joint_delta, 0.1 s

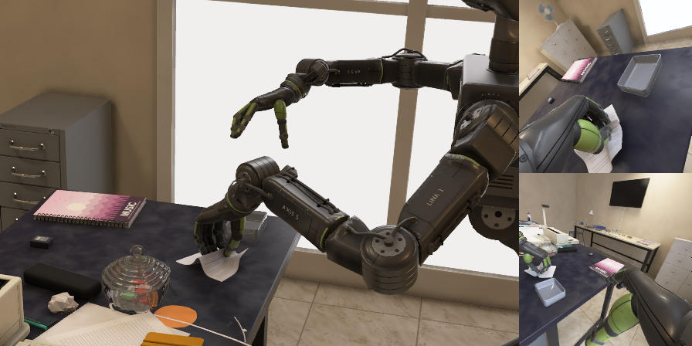R joints 73 56 -73 103 -88 36 -159, 531 -119 138, 0 55 -83, 88 40 27, 96, tips 15 -12 123, 21 106 124, 4 106 125, -13 107 122, -28 104 102. L joints 40 52 -37 101 66 -67 0, 514 249 18, -2 -3 -100, -84 54 0, 0, tips 17 -45 120, 21 -58 123, 4 -58 123, -12 -59 122, -28 -62 110. Torso joints 289. Camera 130 1742 756, 20 -92 -35, -97 -23 4

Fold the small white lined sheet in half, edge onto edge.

L551486481501486412556500t502484493i499511496m501505499r500502500l500503500
